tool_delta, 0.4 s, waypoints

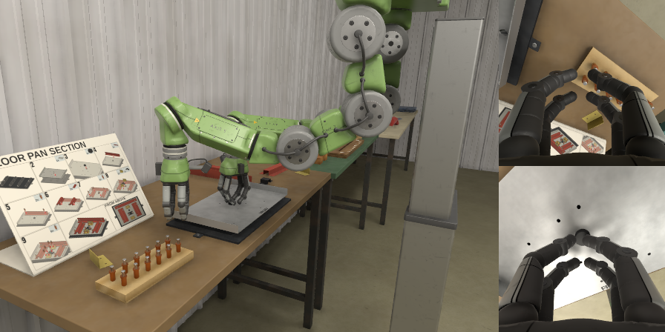R -44 450 1202, 0 100 1, 84 0 54, 8, tips 19 -15 149, 18 9 146, -18 11 146, -18 -11 146. L -180 382 911, 0 100 0, 4 0 -100, 13, tips 19 15 147, 18 -14 147, -18 -15 146, -18 14 147. Base. Camera 1352, 1 27 96, 100 -2 0

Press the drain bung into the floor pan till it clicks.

R499502498500499499531t499492498i500521501m500513500r500487500 L500499499500499500501t500500499i500500499m500499500r500501499 B500500500
